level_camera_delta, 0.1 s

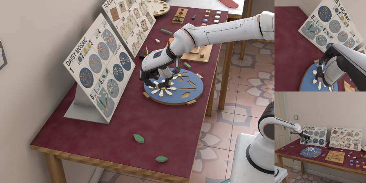R 55 904 1205, 10 98 16, -94 4 34, 0, tips 24 49 155, 26 79 157, 9 62 98, -14 58 86, -30 57 78. Base. Camera 969, -2 61 79, 100 3 0

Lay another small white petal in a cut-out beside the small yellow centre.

R529500538502518499499t500504499i500497498m500500501r500500500l501500501 B500500500
